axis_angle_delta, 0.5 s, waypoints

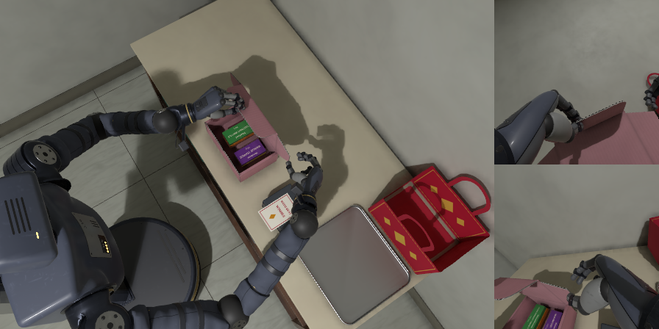R 698 -66 984, -3 85 -53, 100 3 0, 24, tips 15 28 124, 24 66 125, 6 67 125, -10 40 66, -21 39 60. L 632 144 1035, 81 -28 -52, -55 -2 -84, 0, tips 14 -41 124, 18 -52 125, 6 -53 124, -10 -43 56, -22 -42 51. Base. Camera 386 -314 2054, 16 28 -95, 86 -50 0

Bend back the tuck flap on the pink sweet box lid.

right position: 0.1 0.3 0.0; gripper: 2.4; thumb: 0.0 0.0 0.0; index: 0.0 0.0 0.0; middle: 0.0 0.0 0.0; ring: 0.0 0.0 0.0; little: 0.1 0.0 0.0
left position: 0.0 0.3 -0.2; rotation: 0.18 -0.01 0.98 0.1; thumb: 0.8 -3.4 -1.9; index: 0.2 1.6 -0.8; middle: -0.1 1.3 -0.7; ring: 0.0 0.0 0.0; little: 0.1 0.0 0.0
base: 0.0 0.0 0.0
